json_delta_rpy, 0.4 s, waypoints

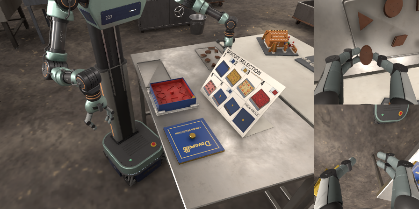R 401 -339 154, 0 0 -100, 0 100 0, 50, tips 0 -34 145, 12 33 146, -12 33 146. L 320 678 76, 0 0 -100, -75 66 0, 27, tips 0 22 145, 12 -22 146, -12 -22 146. Base. Camera 1084 -559 822, -60 47 -65, 64 77 -4

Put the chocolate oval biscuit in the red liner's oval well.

{"right": {"position": {"x": 0.3, "y": 0.2, "z": 0.0}, "rotation": {"roll": 0.1, "pitch": 0.0, "yaw": 0.0}, "thumb": {"thumb_x": 0.0, "thumb_y": 0.3, "thumb_z": -0.3}, "index": {"index_x": 0.0, "index_y": 0.3, "index_z": 0.0}, "middle": {"middle_x": 0.0, "middle_y": 0.3, "middle_z": 0.0}}, "left": {"position": {"x": 0.9, "y": 0.1, "z": 25.0}, "rotation": {"roll": -0.3, "pitch": 0.0, "yaw": 0.0}, "grip": 0.09, "thumb": {"thumb_x": 0.0, "thumb_y": -3.9, "thumb_z": -1.2}, "index": {"index_x": 0.0, "index_y": 2.6, "index_z": -0.5}, "middle": {"middle_x": 0.0, "middle_y": 3.2, "middle_z": -0.7}}, "base": {"forward": -0.1, "left": 0.0, "turn_left": 0.0}}
